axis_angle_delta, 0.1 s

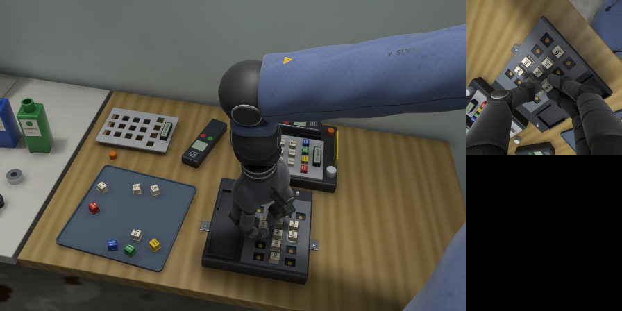R 616 -151 74, 15 -13 -98, -70 68 -20, 8, tips 0 -15 177, 15 14 178, -15 15 178. Base. Camera 64 -184 806, 69 13 -71, 25 -97 6

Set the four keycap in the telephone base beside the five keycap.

position: 0.0 0.1 -0.5; rotation: -0.88 0.37 -0.29 0.4; gripper: 0.0; thumb: 0.0 0.3 -0.1; index: 0.0 -0.2 0.0; middle: 0.0 -0.3 -0.1
base: 0.0 0.0 0.0
